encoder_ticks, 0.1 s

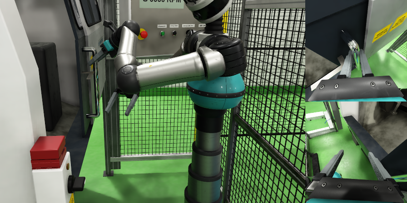R joints 14 61 -32 133 -110 43 -11, 354 -65 1012, 39 72 -57, 86 -50 -4, 80. L joints 73 -2 -62 104 -149 91 52, 451 -187 1187, 68 -43 -60, -53 -85 0, 20. Torso joints 321. Camera 317 971 1392, -9 -95 -31, -100 9 1
2204,2745,1684,3557,799,2538,1925,80,2880,2028,1341,3227,358,3086,2635,20,321

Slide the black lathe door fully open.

2204,2748,1686,3555,806,2536,1920,80,2900,1988,1317,3169,359,3051,2645,14,321
